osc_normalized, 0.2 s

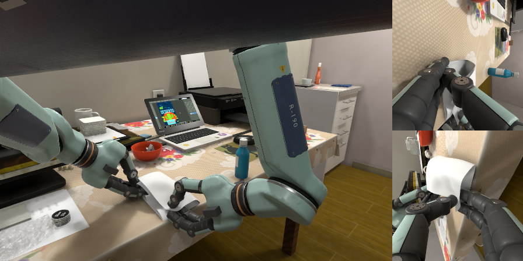R 577 -26 24, 89 5 -46, -46 0 -89, 0, tips 0 -11 176, 15 7 176, -15 9 177. L 715 -37 46, -2 -77 -64, -17 -63 76, 0, tips 0 -26 174, 15 -27 191, -15 -22 190. Camera 238 325 362, 60 -75 -29, -78 -63 1

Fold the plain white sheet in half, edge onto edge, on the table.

[0.000, 0.000, 0.000, 0.000, 0.000, 0.000, 0.97, 0.000, 0.000, 0.000, 0.000, 0.000, 0.000, 0.000, 0.000, 0.000, 0.012, 0.004, 0.028, 0.000, 0.000, 0.000, 1.00, 0.000, 0.000, 0.000, 0.000, 0.000, 0.000, 0.000, -0.110, 0.049]
